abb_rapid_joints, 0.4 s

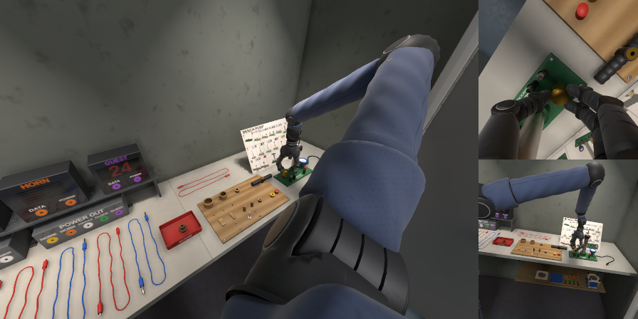R joints 22 115 -64 95 -48 19 69, 312 -958 60, 1 -1 -100, 96 27 0, 23, tips 0 -23 176, 15 23 178, -15 22 177. Torso joints 655. Base. Head -57 33. Camera 100 -86 700, 45 -70 -55, -84 -54 0
MoveAbsJ [22.3,115.3,-63.9,95.5,-48.3,19.0,69.1], vmax, fine, tool0;
g_MoveTo 22.9;
Set_thumb [0.0,-22.9,176.0];
Set_index [15.2,23.2,177.8];
Set_middle [-15.2,21.7,177.3];
Set_torso [654.6];
Set_base [0.0,0.0,0.0];
Set_head [-57.3,33.2];

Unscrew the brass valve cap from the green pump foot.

MoveAbsJ [16.5,116.5,-62.1,95.7,-44.1,20.6,45.0], vmax, fine, tool0;
g_MoveTo 8.2;
Set_thumb [0.0,-11.3,171.8];
Set_index [15.2,11.2,173.8];
Set_middle [-15.2,15.0,175.3];
Set_torso [655.7];
